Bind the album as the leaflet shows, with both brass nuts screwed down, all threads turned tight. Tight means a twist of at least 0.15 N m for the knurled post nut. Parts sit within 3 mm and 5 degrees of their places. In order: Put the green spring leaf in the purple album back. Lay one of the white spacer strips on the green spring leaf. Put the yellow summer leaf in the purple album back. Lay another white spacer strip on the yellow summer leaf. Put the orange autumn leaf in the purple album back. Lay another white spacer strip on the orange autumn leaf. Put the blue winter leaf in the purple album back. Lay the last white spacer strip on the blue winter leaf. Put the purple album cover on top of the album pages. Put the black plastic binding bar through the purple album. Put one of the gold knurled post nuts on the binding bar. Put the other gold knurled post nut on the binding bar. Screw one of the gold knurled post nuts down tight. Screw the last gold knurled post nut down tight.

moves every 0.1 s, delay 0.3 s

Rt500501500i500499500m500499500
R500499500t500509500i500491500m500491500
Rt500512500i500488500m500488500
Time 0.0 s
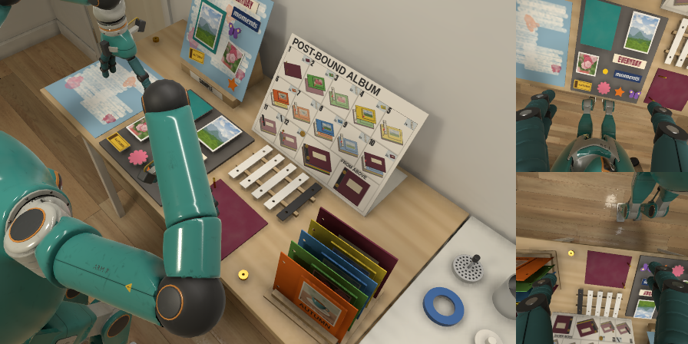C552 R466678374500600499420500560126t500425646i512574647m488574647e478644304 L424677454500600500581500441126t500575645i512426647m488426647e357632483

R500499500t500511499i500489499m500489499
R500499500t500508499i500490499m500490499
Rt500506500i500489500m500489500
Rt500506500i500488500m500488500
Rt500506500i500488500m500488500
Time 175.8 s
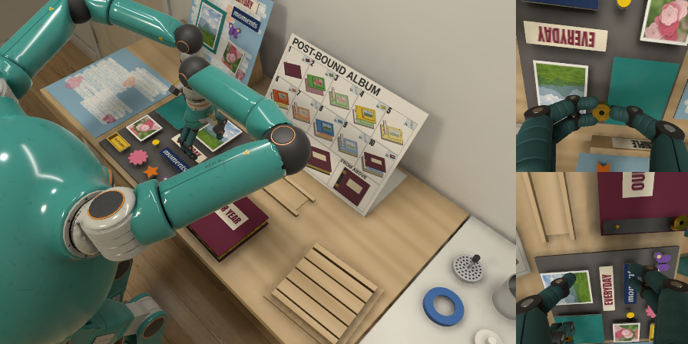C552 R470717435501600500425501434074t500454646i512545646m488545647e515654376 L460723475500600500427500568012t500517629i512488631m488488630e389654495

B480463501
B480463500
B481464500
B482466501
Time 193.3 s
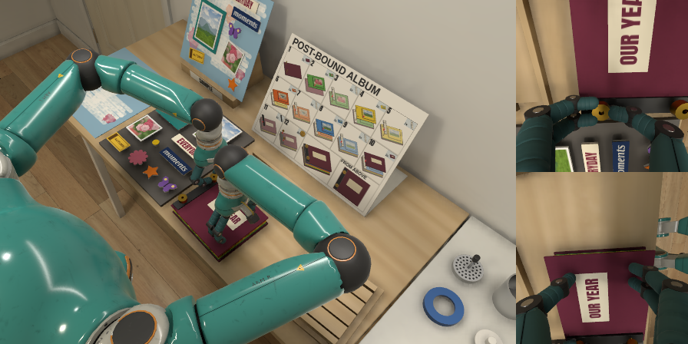C552 R488730385499600499425499434075t500454645i512546647m488546647e534662327 L473731422500600500410500456011t500516629i512488630m488488629e404664448

Ri500498501m500497500 L501500501499524500500t500502500i500498500m500498500
L500500501499508500500t500503500i500497500m500496500
L500501501500501500500t500504500i500495500m500495500
L501500501500495500500t500507500i500490499m500491500
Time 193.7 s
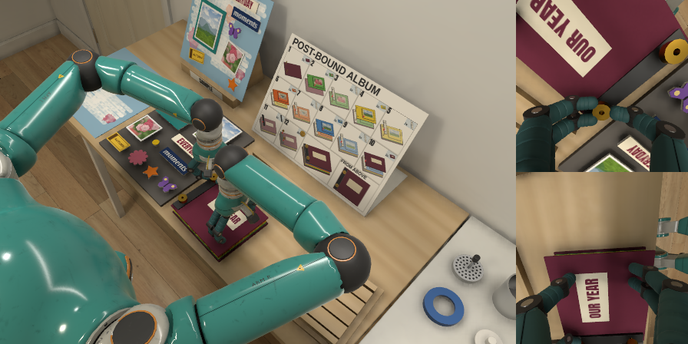C552 R488730385499600499425499434075t500454645i512546647m488546647e534662327 L473731422500600500401500513015t500518629i512486631m488487630e404664448

L501500500500478500500t500505500i500490500m500493501
L500500500500460500500i500495500m500495501
L500501500500449501500
L501501500500444501500e502496499
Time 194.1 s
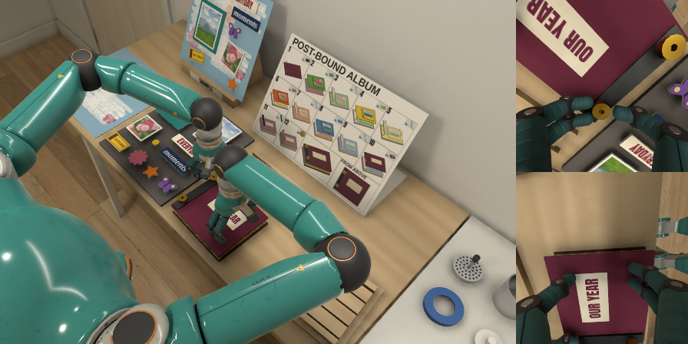C552 R488730385499600499425499434075t500454645i512546647m488546647e534662327 L473731422500600500400500499029t500524629i512477630m488479630e403664448

L501501499500442500500m500499500
L501500500500442500500t500499500
L501500500500442500500
L501500500500441500500
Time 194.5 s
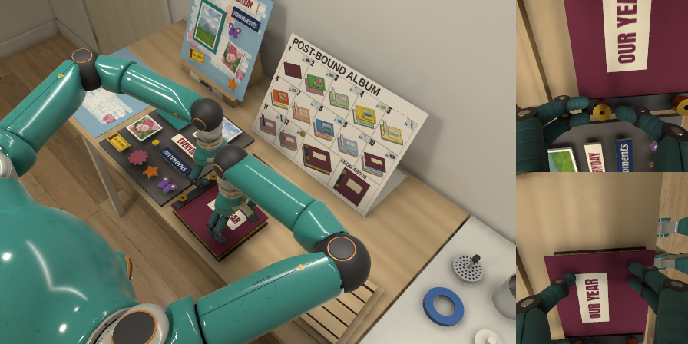C552 R488730385499600499425499434075t500454645i512546647m488546647e534662328 L473731422500600500433500426032t500525629i512476630m488477631e404663448

L501500500500441501500e501496499
L501501501500441501500
L502501501500441500500
L501501501500441500500
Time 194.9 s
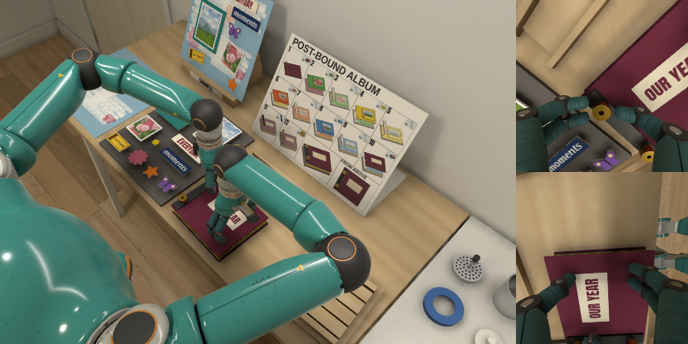C552 R488730385499600499425499434075t500454645i512546647m488546647e534662327 L473731422500600500515500401031t500524629i512476630m488477631e404663447

L501500501500441500500
L500500501500442500500e499494500
L500501501500442500500
L500501501500441501500
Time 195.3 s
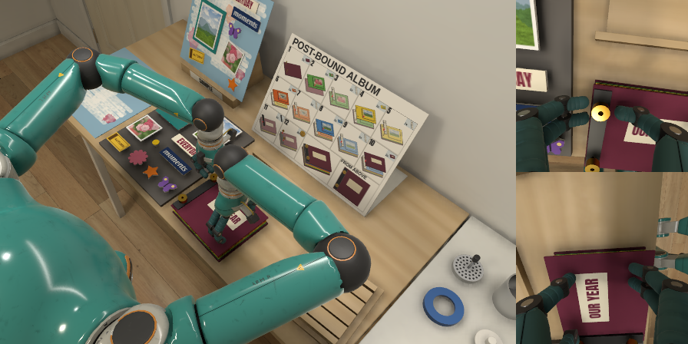C552 R488730385499600499425499434075t500454645i512546647m488546647e534662327 L473731422500600500587500450031t500524629i512476630m488477631e404662447

L501500501500441501500
R501508499 L501500501500441500500
L500501501500441500500
L500501501500441500500e499496500
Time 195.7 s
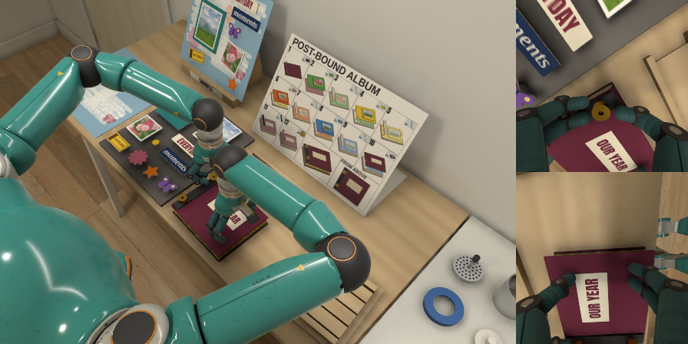C552 R488730385499600499425499434075t500454645i512546647m488546647e534662328 L473731422500600500594500535031t500524629i512476630m488477631e405661447

L500500501500441500500
L500500501500442501500t500495500i500505500m500505500
L500501500499442501500e501496499
Rt500501500 L500501500500442500500i500505500m500505500
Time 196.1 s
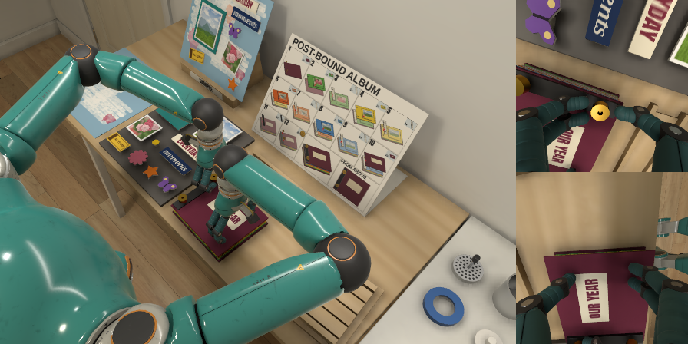C552 R488730385499600499425499434075t500454645i512545646m488545646e534662327 L473731423500600500530499595031t500524629i512476630m488477631e404659447

L500501500500447500500t500498500i500505500m500505500
L500501500500455500500t500498500i500505500m500505500
L500500501500474500500t500498500i500505500m500505500
Rm500498501 Lt500497500i500505500m500505500
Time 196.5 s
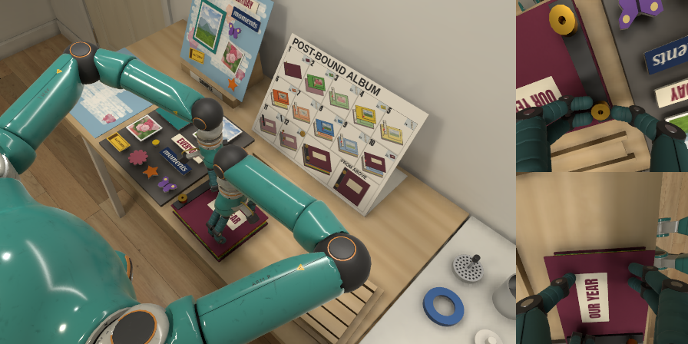C552 R488730385499600499425499434075t500454645i512545646m488545646e534662327 L473731423500600500457500590022t500520629i512481630m488481631e404658447

Lt500496500i500499500m500505500
Lt500501500i500501500m500501500
Lt500496497i500505497m500503497
Lt500493495i500508496m500506496
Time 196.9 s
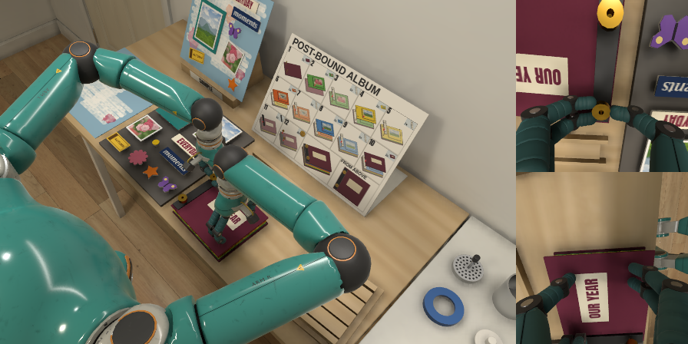C552 R488730385499600499425499434074t500454645i512545647m488545647e534662327 L473731423500600500430500572015t500517630i512484631m488487631e404658447

hold
Lt500494497
Rm500499500 L501500500500504500500
Ri500499500 L501500500500521500500
L501499501500540500500t500493497i500507497m500507497
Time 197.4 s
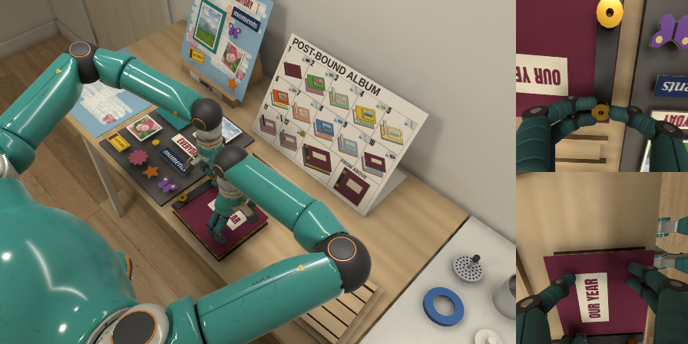C552 R488730385499600499425499434074t500454645i512545647m488545647e534662327 L473731423500600500431500572013t500516628i512486630m488487630e404658447

L501499501500552500500e500500500
Ri500500501m500500501 L501500501500556500500t500493496i500508497
R501508499 L501500500500558500500t500492495i500509496m500508496
L501500500500559500500t500490495m500509496
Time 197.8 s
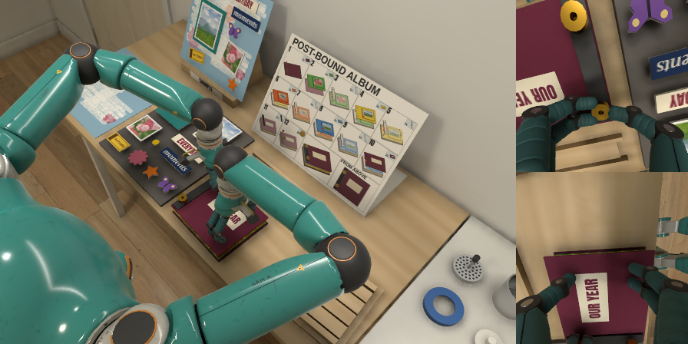C552 R488730385499600500425499434074t500454645i512545646m488544646e534662327 L473731423500600500476500597012t500516629i512486630m488488630e404659447

L501500501500559500500i500510495m500509495
Rm500501501 L501500501500558500500e500501500
Ri500500501 L501500500500559500500
Rt500499500 L501500500500559500500
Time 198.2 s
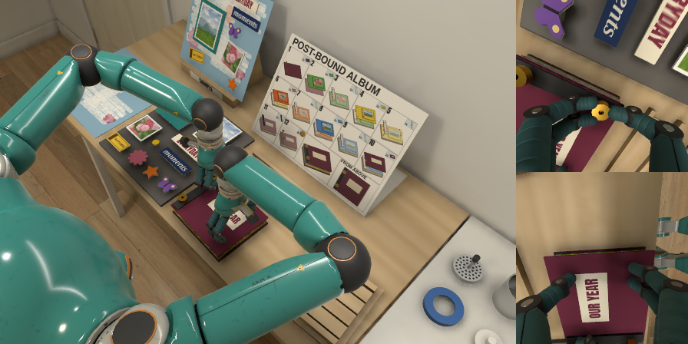C552 R488730385499600500425499434074t500454645i512545646m488545647e534662327 L473731423500600500560500580011t500516629i512487630m488488630e404660447

L501500500499559500500
L501500500499559500500
L500500500500559499500e500498500
L500500500500559499500
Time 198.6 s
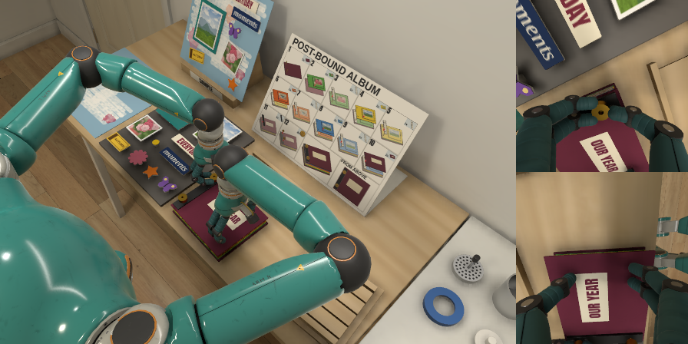C552 R488730385499600499425499434074t500454645i512545646m488545647e534662327 L473731422499600500600501504011t500516629i512487630m488488630e405662447

Rm500502500 L501500500500558500500
L501500500500558500500
L500500500500558500500
Rm500502501 L500500500500559500500
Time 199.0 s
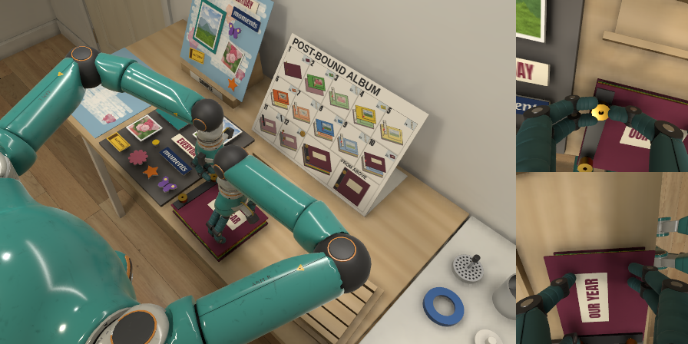C552 R488730385499600499425499434074t500454645i512545646m488545647e534662327 L473731422500600500565500424011t500516629i512487630m488488630e404662447

Rt500499501 L501500500499560500500
L501500500499560500500e500499500
Ri500501502 L500500500500559499500
Rt500498500i500501501 L500500500500559499500
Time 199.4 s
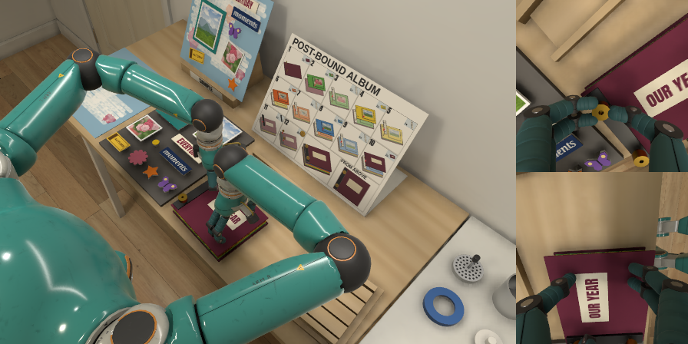C552 R488730386499600499425499434074t500454645i512545646m488545647e534662327 L473731422500600500483500402011t500516629i512487630m488488630e404664448

L501500500500559500500
Rm500502500 L501500500500558500500t500493496i500506497m500506497
L501500500500553500500t500498499i500502499m500502499
Ri500500501m500502500 L500500500500545500500t500501500i500499500m500499500e500498500
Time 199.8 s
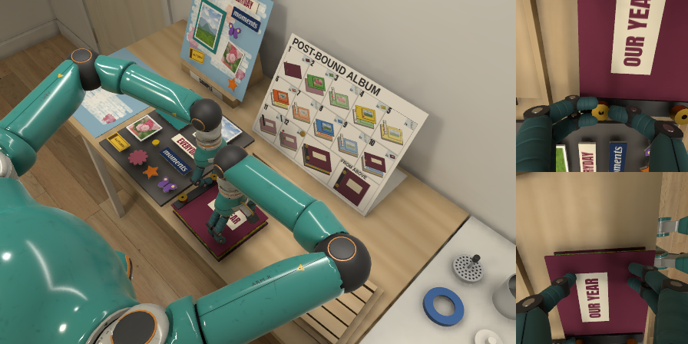C552 R488730386499600499425499434075t500454646i512546647m488545647e534662327 L473731422500600500412501452011t500516629i512487630m488488630e403664448

R501508499m500502500 L500500500500526500500t500502500i500498500m500498500
Lt500503500i500497500m500497500
Lt500504500i500496500m500495500
L500500500500495501500t500508500i500492499m500489499
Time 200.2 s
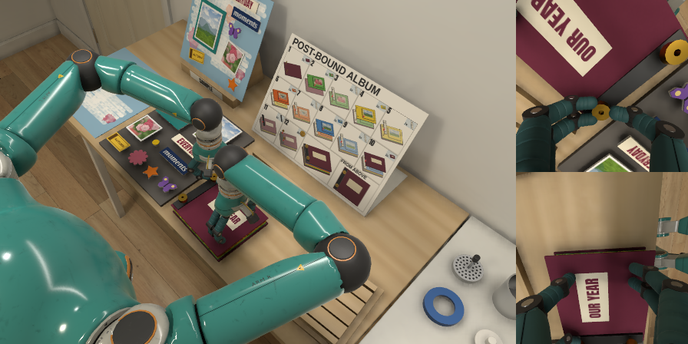C552 R488730386499600499425499434076t500453646i512546647m488546647e534662327 L473731422501600500401501513015t500518629i512485631m488487631e403664448

L500500500500478501500t500505500i500493500m500490500
L501501500500460500500m500494500
Ri500499501 L501501500500449500500m500499500
L501500500500444500500
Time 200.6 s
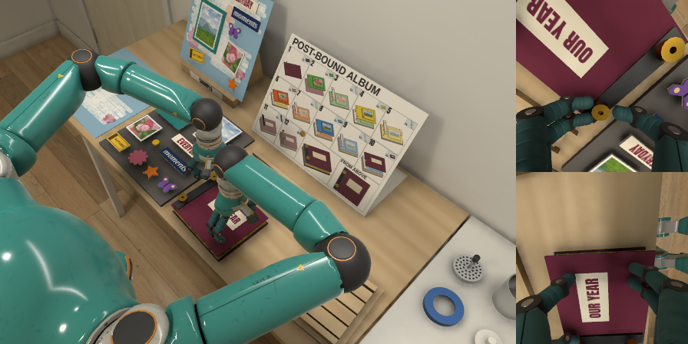C552 R488730386499600499425499434076t500453646i512546647m488546647e534662327 L473731422500600500400500499029t500524629i512479630m488478630e404664448

L501500500500442501500e501496499
Rt500499499 L501500500500442501500
L501501501500441500500
L500501501500441500500
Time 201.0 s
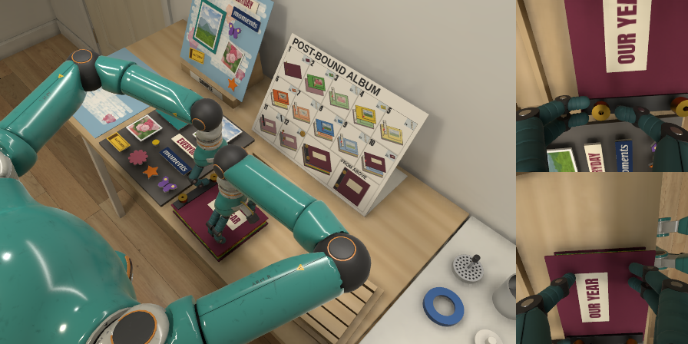C552 R488730386499600499425499434076t500453646i512546647m488546647e534662327 L473731422500600500432500427031t500525629i512477631m488476630e404663448

Rt500501500 L501500501500441500500
L501500500500441500500e502496499
Rt500501501 L501501500500441501500
Ri500498501 L501500501500441501500
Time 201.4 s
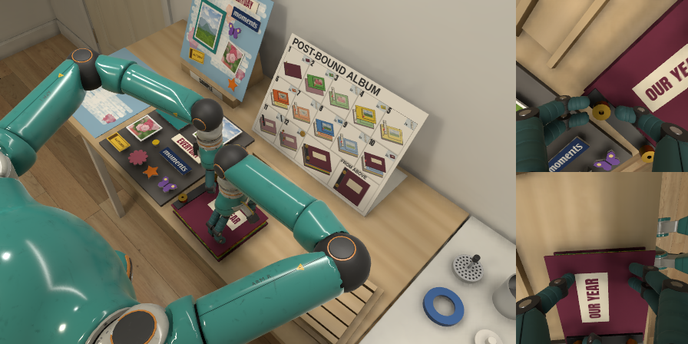C552 R488730386499600499425498434077t500452645i512546647m488546647e534662327 L473731422500600500515500401031t500525629i512477631m488476630e404663448

L501500501500441500500
L501500501500441500500e500496500
L500501501500441500500
Rt500502500m500501500 L500500501500442500500
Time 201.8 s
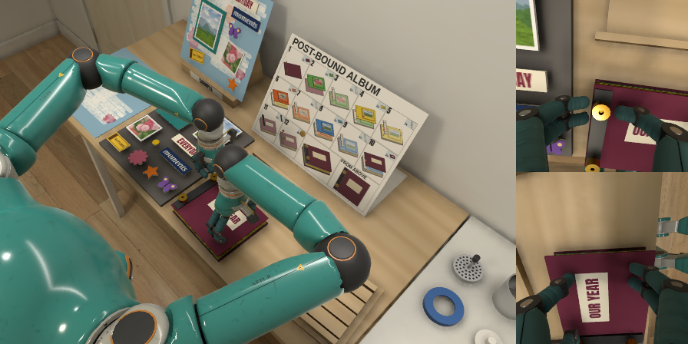C552 R488730386499600499425499434076t500453646i512546647m488546647e534662327 L473731422500600500587500450031t500525629i512477631m488476630e404662447

L501500501500442500500
L501500500500441501500
Ri500497501 L500501500500442501500e501495499
L500501501500442500500
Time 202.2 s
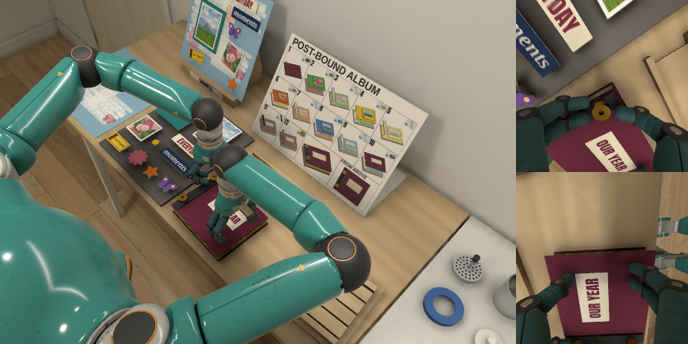C552 R488730386499600499425499434076t500453646i512546646m488546646e534662327 L473731423500600500593500536031t500525629i512477631m488476630e404661447

Rm500500501 L500500501500441500500
L499500500499441501500t500494500i500505500m500505500
L500501500499441501500
Rt500502500i500497501 L500501501500442500500i500505500m500505500e501496499
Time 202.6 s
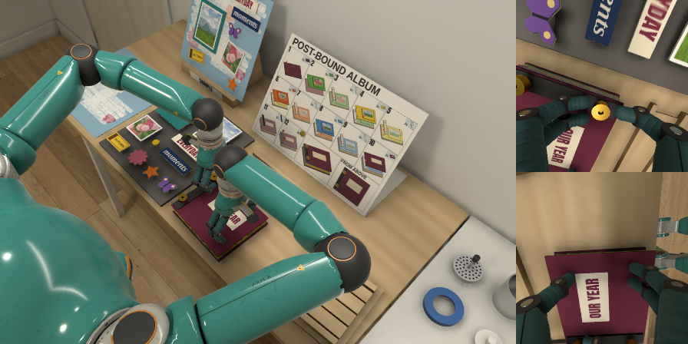C552 R488730386499600499425499434076t500453646i512546646m488546646e534662328 L473731423500600500541500591031t500525629i512477631m488476630e404660447

L500501500501446500500t500497500i500505500m500505500
Ri500496501 L500500500500455500500i500505500m500505500
L500501500500475500500t500498500i500505500m500505500
L500500501500492500500t500497500i500505500m500505500
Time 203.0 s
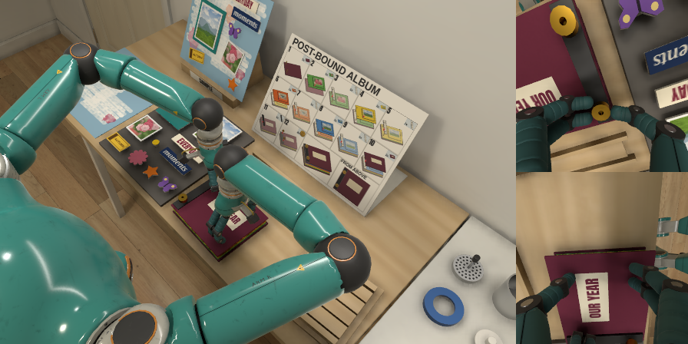C552 R488730386499600499425499434076t500453645i512546647m488546647e534662327 L473731423500600500456500590021t500519629i512482631m488481630e404659447

Lt500501500i500501500m500500501
Lt500497497i500503498m500503498
Lt500492495i500506496m500506496
Lt500489494i500509495m500509495
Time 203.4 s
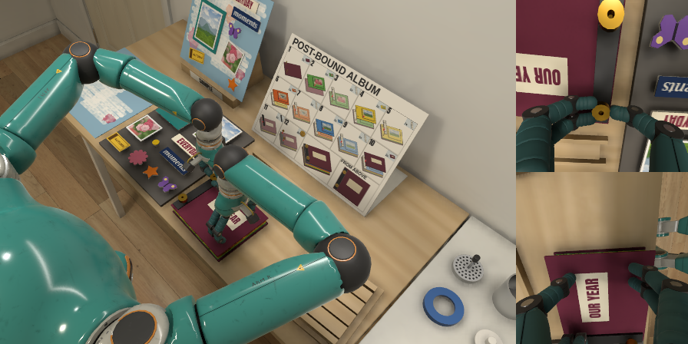C552 R488730385499600499425499434075t500454645i512545647m488546647e534662327 L473731423500600500430500572015t500518630i512486631m488485631e404658447

L501500500t500491495
L501500500t500494497i500507497m500506497
Rm500499500
Ri500498500
Rt500500501 L501499500t500493497
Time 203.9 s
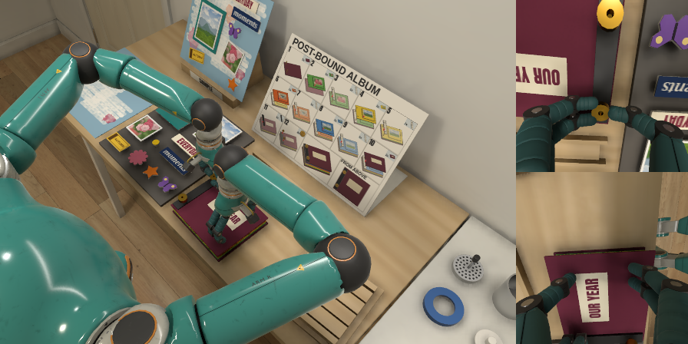C552 R488730385499600499425499434074t500454645i512545647m488546647e534662327 L473731423500600500430500572012t500516629i512487630m488487630e404658447

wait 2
Ri500499501 L501500500500520500500
Rt500499500 L501500500500540500500
L502499500500551500500e500500500
Rt500499499 L502500500500556500500t500492496i500507497m500507497
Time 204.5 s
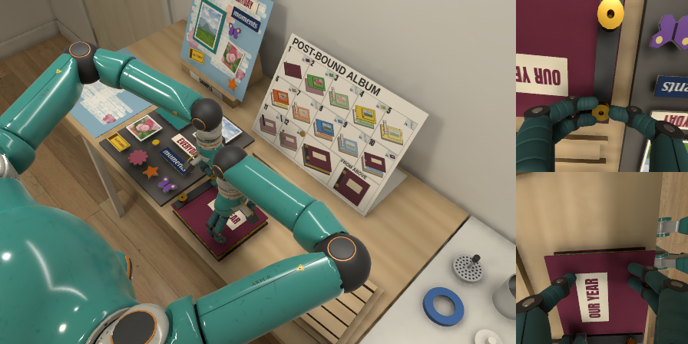C552 R488730385499600500425499434074t500454646i512545646m488546646e534662327 L473731423500600500433500574012t500516629i512487630m488487630e404658447

L502500500500559500500i500506497m500506497
Ri500500501 L502500500500559500500t500491495i500507496m500507497
L501500499500559500500t500490495i500508496m500508496e500501500
L501500499500559500500i500509496
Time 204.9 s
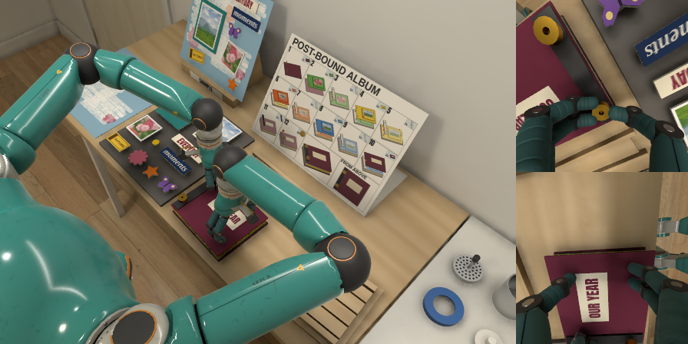C552 R488730385499600500425499434074t500454646i512545646m488546646e534662327 L473731423500600500494500600012t500516629i512488630m488487630e404659447

L501500499500558500500
L501500499499559500500
L501500499500559500500
Ri500501501 L501500499500559500500e500500500
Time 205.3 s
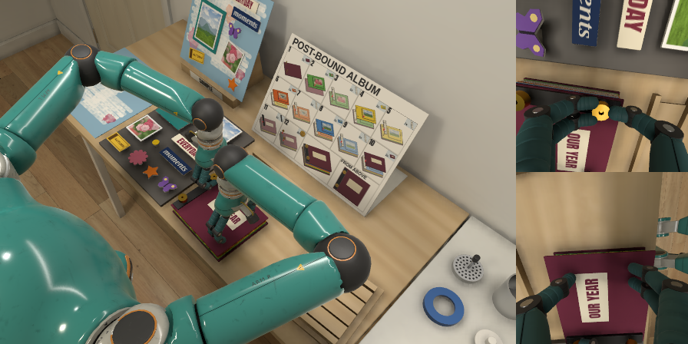C552 R488730385499600499425499434074t500454645i512545646m488546646e534662327 L473731423500600500581500558011t500516629i512488630m488488630e404661447

Rt500499501 L501500499500559500500
Ri500501502 L501500499500559500500
Rt500498501 L500500499500559499500
L500500499499559500500
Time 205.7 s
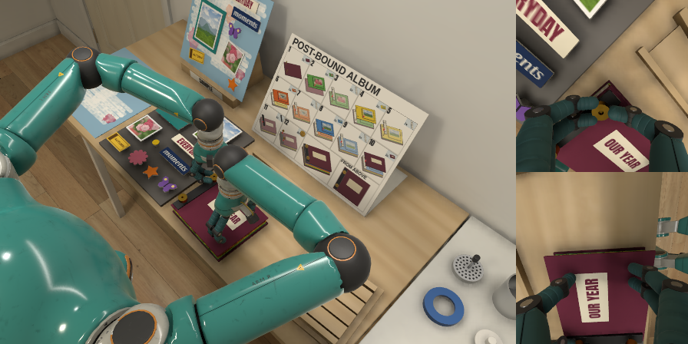C552 R488730385499600499425499434074t500454645i512545646m488546646e534662327 L473731422500600500596500473011t500516629i512488630m488487630e405662447

Rt500498500 L500500499500559500500e500499500
Ri500502501 L500500499500559500500
L500500500500559500500
L500500500500559500500
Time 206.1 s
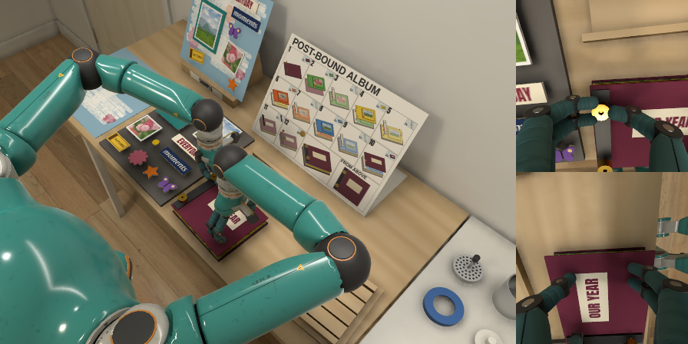C552 R488730385499600499425499434074t500454646i512545647m488546647e534662327 L473731422500600500540500408011t500515629i512488631m488487630e404663447

L500500500500559499500
Ri500502501 L500500500500559500500e500500500
L500500500500559500500
L501500500500558500500t500493496i500507497m500507497
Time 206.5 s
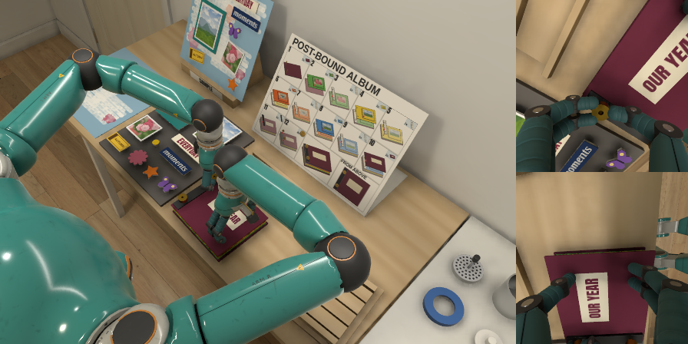C552 R488730386499600499425499434075t500453646i512545647m488546647e534662328 L473731422500600501453501412011t500516629i512488631m488487630e404664448

L501500500500554500500t500497499i500502499m500502499
Ri500503501 L501500500500546500500t500501500i500499500m500499500
Rt500498499 L501500500500527500500t500502500i500498500m500498500
L501500500500509500500t500503500i500497500m500497500
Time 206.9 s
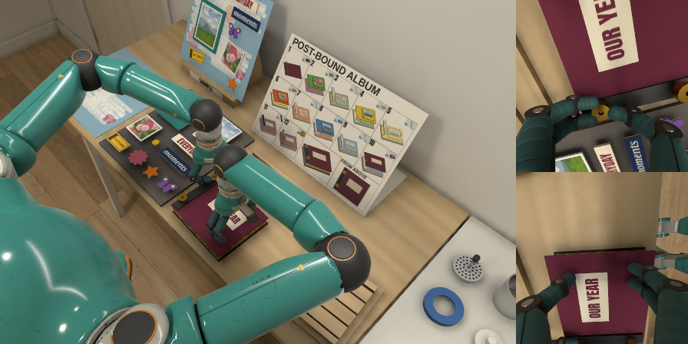C552 R488730386499600499425499434075t500453646i512545647m488546647e534662328 L473731422500600500405501470011t500516629i512488631m488487630e403664448

Rm500498500 Lt500503500i500496500m500496500
Rt500501500 L500500500500497501500t500508500i500491500m500490500
L500500500500480501500m500492500e502497499
L500501500500462500500t500503500
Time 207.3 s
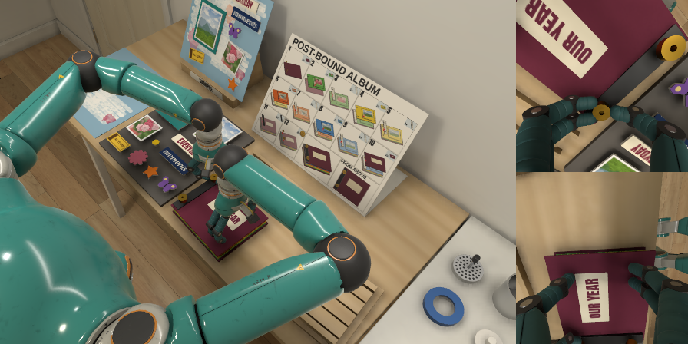C552 R488730386499600499425499434077t500452645i512545647m488546647e534662327 L473731422501600500401501514017t500519630i512485631m488485631e403665448

Rt500502501 L501501501500449500500
L500501501500443500500e500497500
Rm500497500 L501500500500442500500
L501500500500442500500
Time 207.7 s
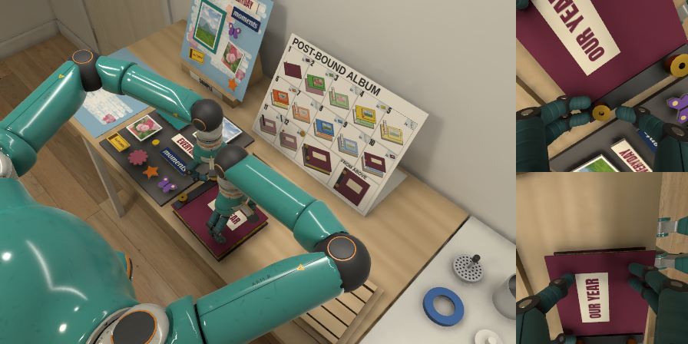C552 R488730386499600499425498434077t500452645i512546647m488546647e534662328 L473731422500600500403500474032t500525630i512477631m488476631e404664448

Rt500502500 L501500500500441500500
L501500500500441501500e501497499
L501501500499442501500
Rt500502500 L501501500500442500500
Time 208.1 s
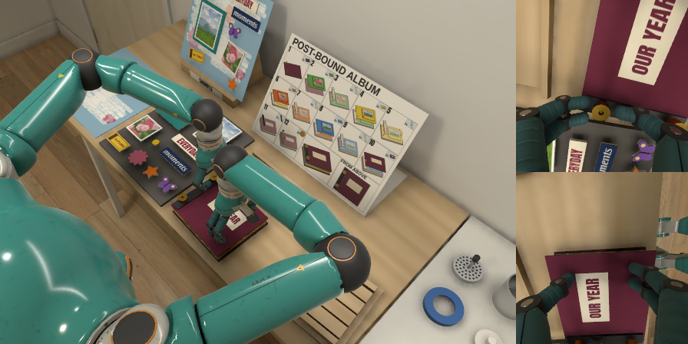C552 R488730386499600499425499434076t500453646i512546647m488545646e534662328 L473731422500600500459501409031t500525630i512477631m488476631e404663448

L500501501500441500500
R501509499 L501500501500441500500e500495500
Ri500501501 L501500501500441500500
R501508498m500498501 L501500501500441501500
